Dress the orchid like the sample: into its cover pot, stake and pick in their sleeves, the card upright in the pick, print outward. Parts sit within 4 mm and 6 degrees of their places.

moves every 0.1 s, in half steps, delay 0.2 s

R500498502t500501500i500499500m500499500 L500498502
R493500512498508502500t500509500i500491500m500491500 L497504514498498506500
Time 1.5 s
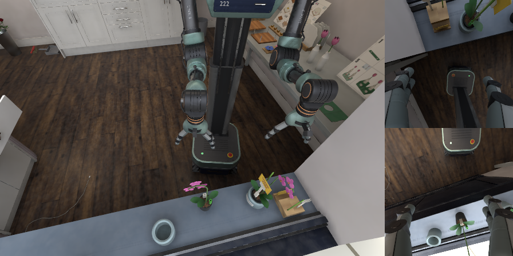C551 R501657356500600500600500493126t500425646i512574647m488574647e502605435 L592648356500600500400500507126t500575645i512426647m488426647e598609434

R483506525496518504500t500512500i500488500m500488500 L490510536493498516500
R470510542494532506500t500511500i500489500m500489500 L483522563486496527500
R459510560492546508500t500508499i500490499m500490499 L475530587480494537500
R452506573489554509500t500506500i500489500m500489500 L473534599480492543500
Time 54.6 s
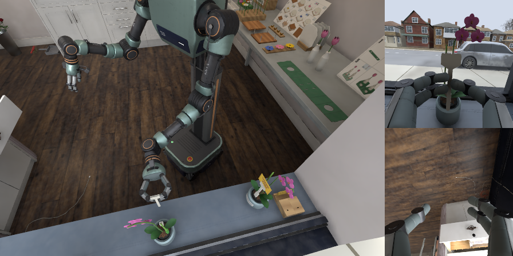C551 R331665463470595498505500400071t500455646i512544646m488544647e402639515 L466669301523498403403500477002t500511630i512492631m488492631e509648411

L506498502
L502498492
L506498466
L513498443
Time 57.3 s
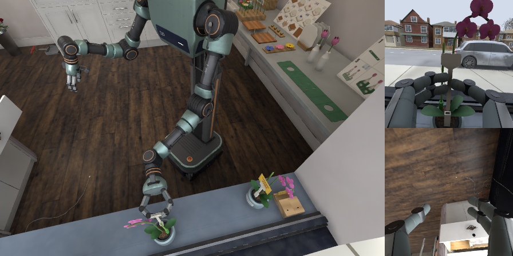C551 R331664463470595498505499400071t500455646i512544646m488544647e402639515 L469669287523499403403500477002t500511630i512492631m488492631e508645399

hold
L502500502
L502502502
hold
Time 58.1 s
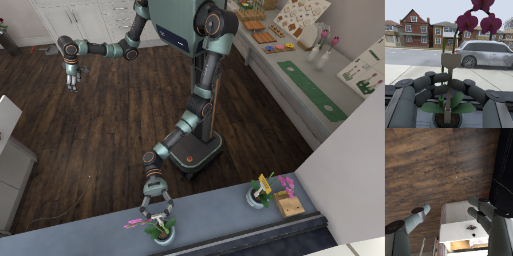C551 R331664463470595498505499400071t500455646i512544646m488544647e402639515 L469672287523499403403500477002t500511630i512492631m488492631e507644399

L502510502498500500500
L502510502
L502510502
L502508502
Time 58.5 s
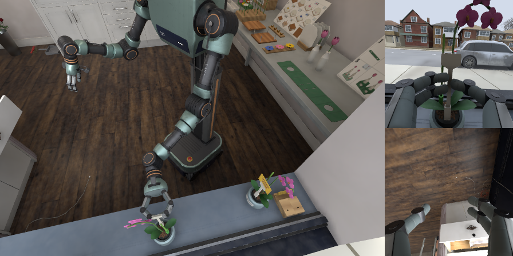C551 R331664463470595498505499400071t500455646i512544646m488544647e402639515 L469674287523498403403500477002t500511630i512492631m488492631e506644398

L502510502498500500500
L502508500
L502510500
L502508502
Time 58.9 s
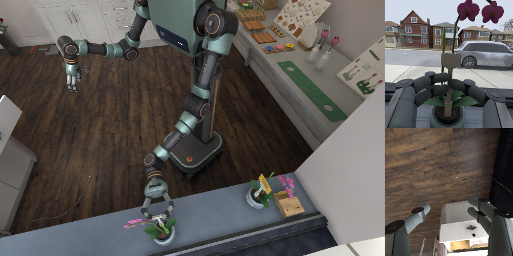C551 R331664463470595498505499400071t500455646i512544646m488544647e402639515 L469677287522497403403500478002t500511630i512492631m488492631e504643397

L502504502
hold
hold
hold
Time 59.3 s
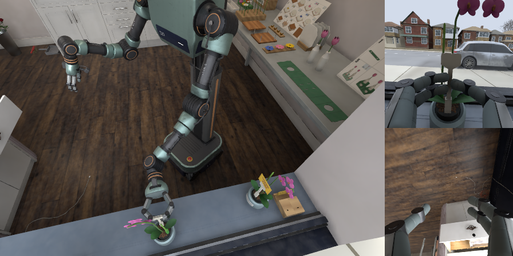C551 R331664463470595498505499400071t500455646i512544646m488544647e402639515 L469679287522497403403500477002t500511630i512492631m488492631e503642396

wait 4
Lt500498498i500501499m500501499
Lt500501500i500501500m500501500
Lt500502500i500498500m500498500
Lt500503500i500497500m500497500
L502496502t500507500i500492500m500491500
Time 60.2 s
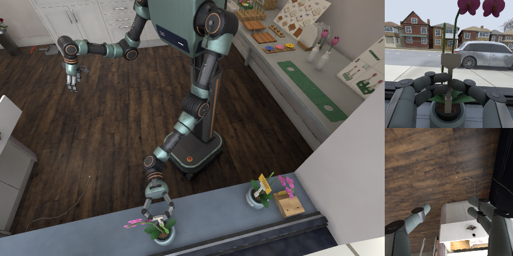C551 R331664463470595498505499400071t500455646i512544646m488544647e402639515 L469679287523497403403500477003t500512630i512492631m488492631e503642396

Lt500505500i500492500
hold
hold
Li500499500
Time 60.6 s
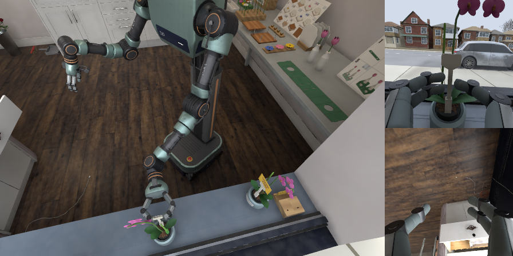C551 R331664463470595498505499400071t500455646i512544646m488544647e402639515 L469679287523497403403500477016t500518630i512485631m488485631e503642396

hold
L497498524
L486498565
L486498573
L496496540
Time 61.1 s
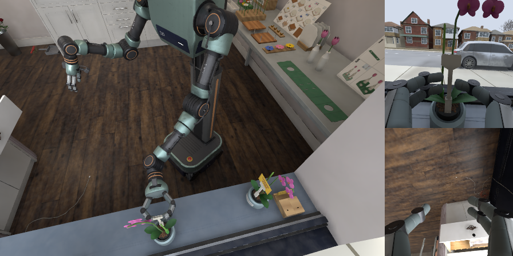C551 R331664463470595498505500400071t500455646i512544646m488544647e402639515 L469678289523497403403500477018t500518630i512483631m488483631e504643398

L499496510
hold
L502500498
hold
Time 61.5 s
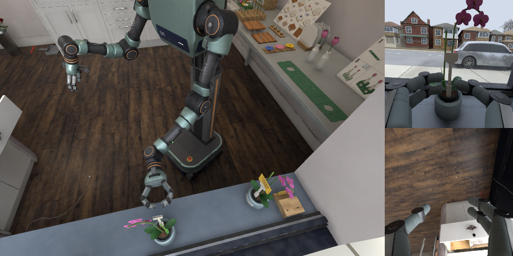C551 R331664464470595498505499400071t500455646i512544646m488544647e402639515 L467678299523497403403500477018t500518630i512483631m488483631e506646406

hold
Lt500506507i500494506m500494506
Lt500522515i500476515m500476515
Lt500543516i500456516m500456516
